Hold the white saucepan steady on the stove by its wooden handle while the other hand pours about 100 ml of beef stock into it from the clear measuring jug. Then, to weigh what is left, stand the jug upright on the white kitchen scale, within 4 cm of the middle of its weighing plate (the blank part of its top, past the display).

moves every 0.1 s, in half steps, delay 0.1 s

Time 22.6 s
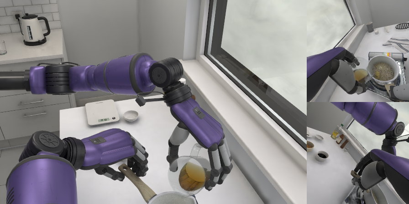C533 R479678416531594515570467563026t527556717i537609719m507607719r478603713l452606691e458622263 L533671405490598484415500553102t527482718i536354720m507353719r478358713l452356691e408629488

hold
L496494498503500499500
L496496498503500497500
L496498498
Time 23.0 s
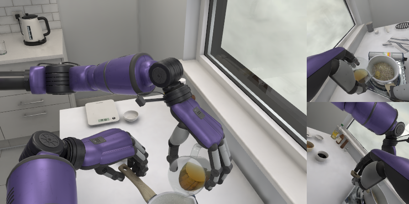C533 R479678416531594515570467563026t526556717i537609719m507606719r478603713l452606691e458622263 L533671405490598485415500553102t527482718i536354720m507353719r478358713l452356691e408629488

L494500499503500497500t499467497i500518499
L494500500506500496500
L494498498506500496500
L495496496509500495500
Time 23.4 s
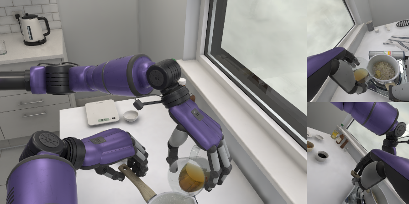C533 R479678416531594515570467563026t526556717i537609719m507606719r478603713l452606691e458622263 L533672405492599487415500553102t526482718i537354720m507353719r478358713l452356691e407630489

L494492498509500495500
L493490495509502495500e505486478
L493488495509502495500e504484480
L493488495509500495500
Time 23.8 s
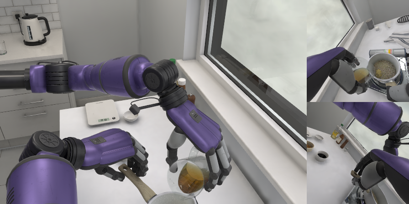C533 R479678415531594515570467563026t526556717i537609719m507606719r478603713l452606691e458622263 L533672404496600493415500553102t526482718i537354720m507353719r478357713l452356691e407629490

Rt500506499i500496499m501498499r500499500 L493490495509500495500
L494492493509500495500
L494492493509502495500
L494490493509502493500
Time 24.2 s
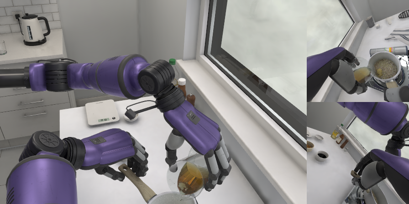C533 R479678415531594515570467563025t526556718i537609719m508606719r478602713l452606691e458622263 L533671404500600500415500553102t526482718i537354720m507353719r478357713l452356691e408626490

L493490495509500493500
L492488494509500495500
L492488494509502495500
L494490493509502495500
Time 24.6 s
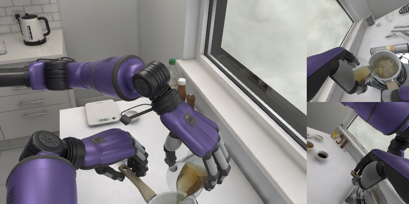C533 R479678415531594515570467563025t526556718i537609719m508606719r478602713l452606691e458622263 L532670403504600506415500553102t526482718i537354720m507353719r478357713l452356691e408625490

L494490493508500497500
L493490495505500498500
L493490497505500498500
L494494498505500498500
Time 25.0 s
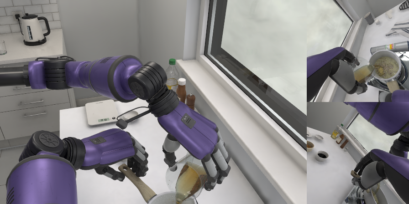C533 R479678415531594515570467563025t526556718i537609719m508606719r478602713l452606691e458622263 L532669403507599511415500553102t526482718i537354720m507353719r478357713l452356691e408623490

hold
L496494498
hold
hold
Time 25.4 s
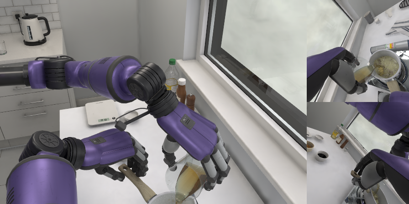C533 R479678415531594515570467563025t526556718i537609719m508606719r478602713l452606691e458622263 L532668403508599513415500553102t526482718i537354720m507353719r478357713l452356691e408623489

L496496498
L496496498501500498500
L496496498
L496496498500500500500
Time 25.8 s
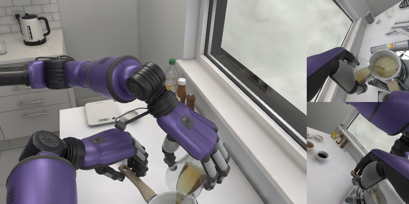C533 R479678415531594515570467563025t526556718i537609719m508606719r478602713l452606691e458622263 L532668403508599513415500553102t526482718i537354720m507353719r478357713l452356691e408623489

L497498501497500501500
L499500502495500502500
L499502506491500505500
L501504507488500508500
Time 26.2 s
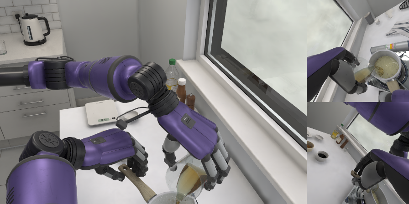C533 R479678415531594515570467563025t526556718i537609719m508606719r478602713l452606691e458622263 L532669403507599510415500553102t526482718i537354720m507353719r478357713l452356691e408623490

L502504510483500508500
L502504510481500509500
L502504512480498511500
L502504510482498512500
